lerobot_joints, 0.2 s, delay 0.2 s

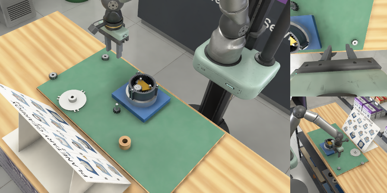R joints 17 24 -20 106 10 53 -43, 446 -266 122, -1 0 -100, 3 -100 -1, 46. Torso joints 502. Camera 1027 360 866, -51 -40 -76, -68 73 8
{"j1.pos": 17.0, "j2.pos": 23.9, "j3.pos": -20.2, "j4.pos": 105.6, "j5.pos": 10.1, "j6.pos": 52.7, "j7.pos": -43.3, "grip.pos": 42, "t1.pos": 502.4}

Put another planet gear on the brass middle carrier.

{"j1.pos": 24.4, "j2.pos": 30.2, "j3.pos": -21.8, "j4.pos": 102.7, "j5.pos": 14.4, "j6.pos": 49.7, "j7.pos": -52.6, "grip.pos": 42, "t1.pos": 501.9}
